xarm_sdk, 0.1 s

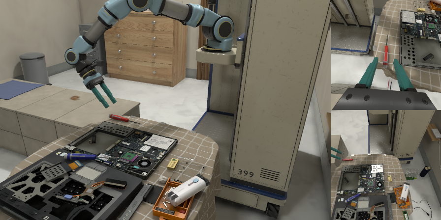R 569 -474 74, 0 65 -76, 100 1 1, 45. Camera 1417 174 513, -83 -38 -41, -42 91 0
arm.set_servo_cartesian([568.7, -474.0, 73.7, 179.2, -40.3, 90.8])
arm.set_gripper_position(482)

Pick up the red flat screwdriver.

arm.set_servo_cartesian([569.1, -472.9, 71.8, 179.3, -40.2, 90.7])
